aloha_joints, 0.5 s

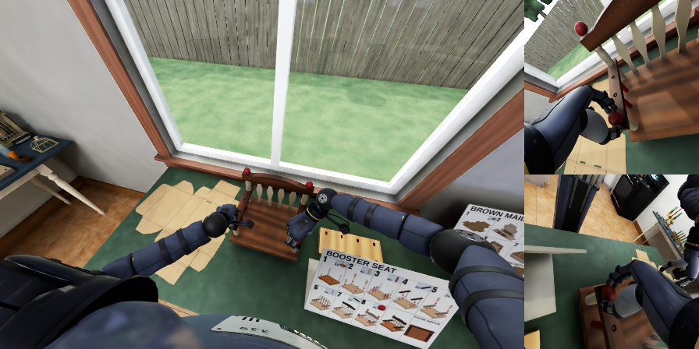R joints 58 24 -95 75 105 -65 -97, 412 -52 176, 1 0 -100, -73 68 -1, 31, tips 15 24 124, 24 70 125, 6 70 125, -10 40 64, -21 39 58. L joints -1 37 -37 113 -4 -68 63, 422 221 178, 0 -1 -100, -97 -23 0, 31, tips 15 -24 125, 24 -70 125, 7 -70 125, -10 -41 65, -21 -39 59. Torso joints 929. Base. Head 14 49. Camera 125 19 877, 63 16 -76, 25 -97 0
[-0.016, 0.653, -0.641, 1.975, -0.062, -1.187, 1.094, 0.32, 0.015, -0.024, 0.125, 0.024, -0.070, 0.125, 0.007, -0.070, 0.125, -0.010, -0.041, 0.065, -0.021, -0.039, 0.059, 1.010, 0.415, -1.653, 1.305, 1.831, -1.130, -1.692, 0.32, 0.015, 0.024, 0.124, 0.024, 0.070, 0.125, 0.006, 0.070, 0.125, -0.010, 0.040, 0.064, -0.021, 0.039, 0.058, 0.929, 0.000, 0.000, 0.000, 0.251, 0.861]

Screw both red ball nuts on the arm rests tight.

[0.033, 0.190, -0.489, 1.782, -0.473, -1.778, 1.609, 0.28, 0.015, -0.029, 0.124, 0.023, -0.068, 0.125, 0.006, -0.068, 0.125, -0.010, -0.041, 0.065, -0.021, -0.040, 0.059, 1.106, 0.119, -1.822, 1.071, 1.734, -1.565, -2.418, 0.25, 0.015, 0.028, 0.124, 0.024, 0.066, 0.125, 0.006, 0.067, 0.125, -0.010, 0.040, 0.066, -0.021, 0.039, 0.059, 0.929, 0.000, 0.000, 0.000, 0.253, 0.861]
